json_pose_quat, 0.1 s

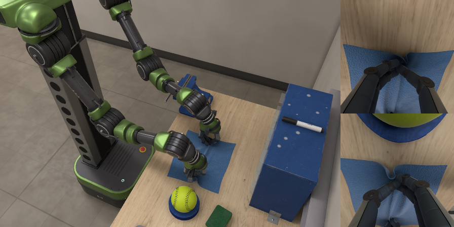R 694 -259 918, -7 10 -99, -97 -23 4, 0, tips 0 0 144, 12 0 145, -12 0 146. L 689 -81 918, 0 0 -100, 100 2 0, 0, tips 0 7 145, 12 -4 147, -12 -3 147. Camera 920 -859 2020, -31 58 -75, 90 43 -4
{"right": {"position": [0.694, -0.259, 0.918], "rotation": [0.020, -0.783, 0.619, 0.059], "gripper": 0.000, "thumb": [0.000, 0.000, 0.144], "index": [0.012, 0.000, 0.145], "middle": [-0.012, 0.000, 0.146]}, "left": {"position": [0.689, -0.081, 0.918], "rotation": [0.001, -0.700, -0.714, 0.001], "gripper": 0.000, "thumb": [0.000, 0.007, 0.145], "index": [0.012, -0.004, 0.147], "middle": [-0.012, -0.003, 0.147]}}

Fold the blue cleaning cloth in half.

{"right": {"position": [0.694, -0.259, 0.914], "rotation": [0.019, -0.782, 0.620, 0.060], "thumb": [0.000, 0.028, 0.123], "index": [0.012, -0.023, 0.131], "middle": [-0.012, -0.026, 0.129]}, "left": {"position": [0.688, -0.079, 0.914], "rotation": [0.003, -0.700, -0.714, 0.002], "thumb": [0.000, -0.027, 0.122], "index": [0.012, 0.023, 0.131], "middle": [-0.012, 0.024, 0.130]}}
